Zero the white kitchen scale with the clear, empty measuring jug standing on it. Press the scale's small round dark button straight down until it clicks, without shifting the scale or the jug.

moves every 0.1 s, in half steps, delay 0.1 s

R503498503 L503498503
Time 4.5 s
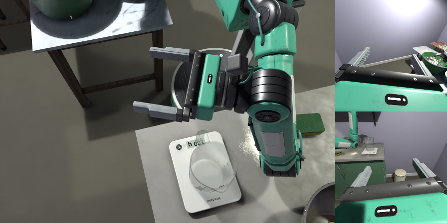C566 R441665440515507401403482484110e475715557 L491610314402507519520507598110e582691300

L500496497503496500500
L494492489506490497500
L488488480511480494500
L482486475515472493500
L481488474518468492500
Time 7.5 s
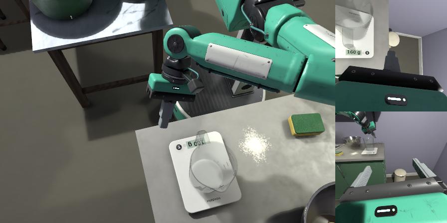C566 R441665441515507401403482484110e475714557 L501672315482577439406469488000e595611310

L539584537520468491500
L538574533517472491500
L530556526514480494500
L520536516508486497500
L512518508504492498500
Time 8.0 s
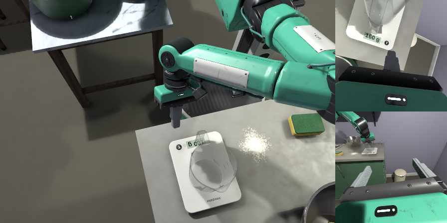C566 R441665441515507401403482484110e475714557 L509691322501586449410479462000e586612308

L506506506
hold
hold
L501496501
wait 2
L503496503
hold
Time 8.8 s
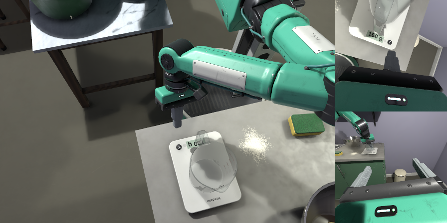C566 R441665441515507401403482484110e475714557 L510693323503586450411480459000e585613308

hold
L501498499
L504508484
L506522470
L509538453501500501500
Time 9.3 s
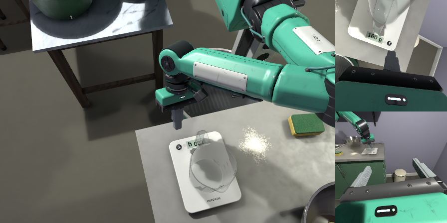C566 R441665441515507401403482484110e475714557 L511695320503586450411480460000e587615307

L510548446
L510548454
L506540470
L503532489
L501524499
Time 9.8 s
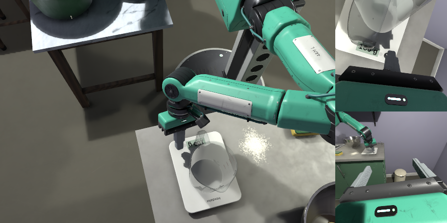C566 R441665440515507401403482484110e475714557 L512706310503587451411480459000e591624303

L501518501
L503514503
L503512503
L503508503
L503492503
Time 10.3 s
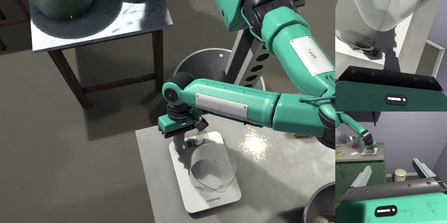C566 R441665441515507401403482484110e475714557 L512710310503587450411479459000e589626302

L502474504
L502448513
L501430528500500500528
L500422552
L498426572500500500540
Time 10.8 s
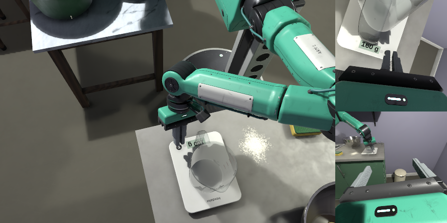C566 R441665440515507401403482484110e475714557 L512699314503587450411479460017e591623304

L497434588500500500533
L497444593500500500540
L497456588501500499533
L498468575501500499528
L499480554
